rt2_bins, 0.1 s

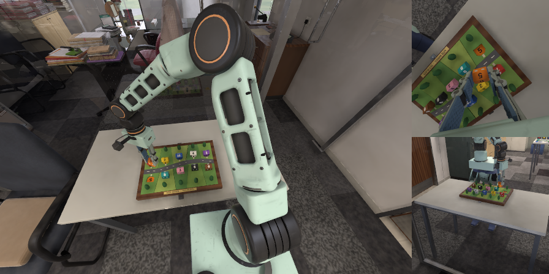R 355 333 850, -11 0 -99, 46 89 -5, 33. Base. Camera -4 126 1413, 63 -8 -77, -12 -99 0

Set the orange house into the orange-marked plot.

0 118 135 122 131 130 150 211 128 128 128
